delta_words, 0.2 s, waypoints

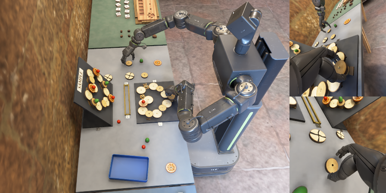R -106 1228 1234, 0 100 0, -82 0 -57, 59, tips 13 3 104, 20 74 105, 5 75 105, -8 34 56, -18 32 50. L 172 1210 913, 0 100 0, 70 0 -71, 40, tips 12 -11 104, 20 -64 105, 5 -64 106, -9 -36 47, -18 -35 43. Base. Camera 1259, 0 80 60, 100 -1 0

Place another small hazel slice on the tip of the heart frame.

Rt500500500i500500500m500500500r500500500l500500500 L down 7 close 15t501484498i499508499m500508498r500501500l500500500
